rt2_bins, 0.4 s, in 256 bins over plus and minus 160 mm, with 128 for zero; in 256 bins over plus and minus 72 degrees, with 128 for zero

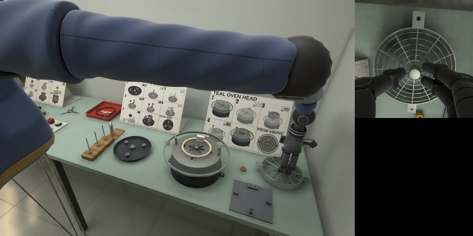R 637 -905 65, -1 1 -100, -100 -1 1, 28, tips 0 -26 176, 15 24 178, -15 25 178. Base. Camera -155 -699 725, 79 31 -53, 37 -93 0

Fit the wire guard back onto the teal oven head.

0 128 129 126 128 127 128 219 128 131 128 128 124 128 128 125 128 128 128 128
